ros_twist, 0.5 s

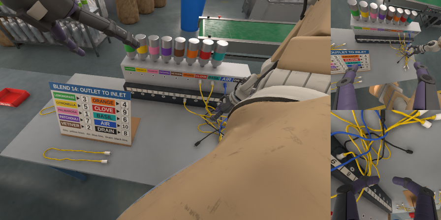R 175 -498 169, 33 5 -94, -16 99 -1, 26, tips 0 -22 130, 0 21 131. L 365 -166 555, 11 -57 -82, -83 -51 25, 126, tips 0 75 146, 0 -74 147. Base. Head -45 52. Camera 67 -57 705, 43 -43 -79, -71 -71 0

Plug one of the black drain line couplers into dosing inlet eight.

right_twist: {linear: {x: -0.023, y: 0.168, z: -0.070}, angular: {x: -0.01, y: -0.01, z: 1.22}}
right_gripper: {position: 0.026}
right_thumb: {thumb_x: 0.000, thumb_y: 0.000, thumb_z: 0.000}
right_index: {index_x: 0.000, index_y: 0.000, index_z: 0.000}
left_twist: {linear: {x: 0.000, y: 0.000, z: 0.000}, angular: {x: 0.00, y: 0.00, z: 0.00}}
left_gripper: {position: 0.126}
left_thumb: {thumb_x: 0.000, thumb_y: 0.000, thumb_z: 0.000}
left_index: {index_x: 0.000, index_y: 0.000, index_z: 0.000}
cmd_vel: {linear: {x: 0.000, y: 0.000}, angular: {z: 0.000}}
head: {pan: 0.00, tilt: 0.00}
